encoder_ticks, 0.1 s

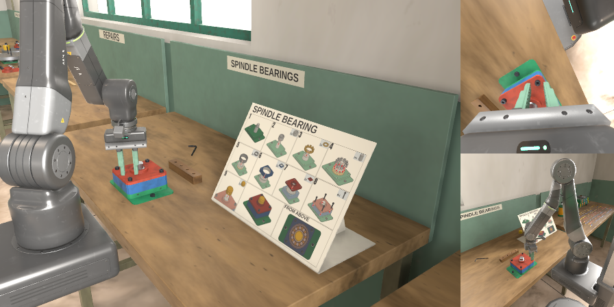R joints -45 27 121 0 32 160, 318 165 88, 0 0 -100, -91 43 0, 26. Torso joints 536. Base. Camera -71 -929 576, 52 77 -37, 83 -56 -2
1538,2352,3425,2050,2417,3867,26,536,0,0,2048

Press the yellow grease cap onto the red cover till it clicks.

1537,2295,3409,2050,2490,3868,26,536,0,0,2048
